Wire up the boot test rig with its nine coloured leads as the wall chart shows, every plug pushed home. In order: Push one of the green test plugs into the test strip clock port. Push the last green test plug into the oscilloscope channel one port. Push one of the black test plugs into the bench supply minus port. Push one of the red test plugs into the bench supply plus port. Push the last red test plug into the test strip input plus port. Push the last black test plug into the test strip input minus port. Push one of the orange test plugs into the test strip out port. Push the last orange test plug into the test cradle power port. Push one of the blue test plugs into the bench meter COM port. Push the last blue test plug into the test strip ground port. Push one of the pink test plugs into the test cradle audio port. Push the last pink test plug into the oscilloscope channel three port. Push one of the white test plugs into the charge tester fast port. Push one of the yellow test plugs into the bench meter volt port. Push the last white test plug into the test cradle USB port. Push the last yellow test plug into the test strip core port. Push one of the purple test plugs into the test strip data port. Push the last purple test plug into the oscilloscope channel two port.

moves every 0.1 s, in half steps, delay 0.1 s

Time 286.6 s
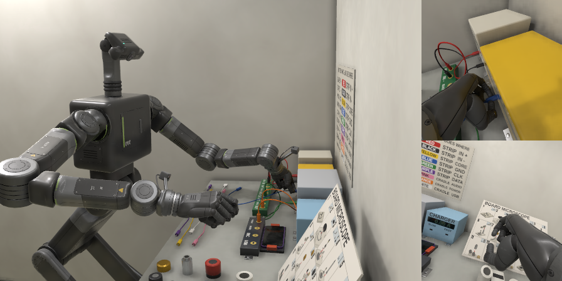C512 R508600480563575519577443471009t518530606i518564608m507544574r490541566l479539560e383565475 L582638624539590480475489404002t515464605i518440609m506455562r490457556l478458551e496603659

Lt500505500i499495499m500501502r500501501l500501501
Lt501505500i499495499m500501506r500501502
Li500497499r500502506l501502505
Lt502501501m500500506r500501504l501501503
Li500501500m500500506l501501506
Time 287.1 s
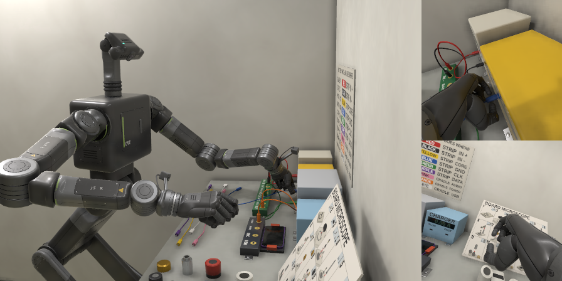C512 R508600480563575519577443471009t518530606i518564608m507544574r490541566l479539560e383565475 L582638624539590480475489404010t516470606i518435607m506456568r490459560l478460554e496604659

Lr500502503
Lm500500504r500502503l500501504
Lm500500502r500501503l500500502
Lr500500502l500500501
R498498507 L499494503499500498500
R497502527503502503500 L498474505495504493500r500499501
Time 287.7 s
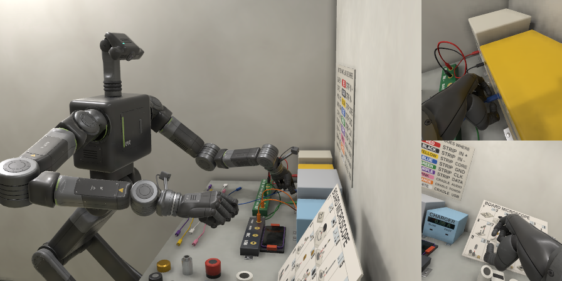C512 R508600480563575519577443471009t518530606i518564608m507544574r490541566l479539560e383565475 L581638624539590480475489404009t517470606i518436608m506456574r490461564l478461559e496604659

R497506553505504507500 L493454509493508488500r500499501
R497510576506506510500 L483440513492510479500e487508550
R496514589509506512500 L476432509490508474500e484510553
R496516600511506513500 L473422497492512473500
R495518605512506515500 L478412483499516475500
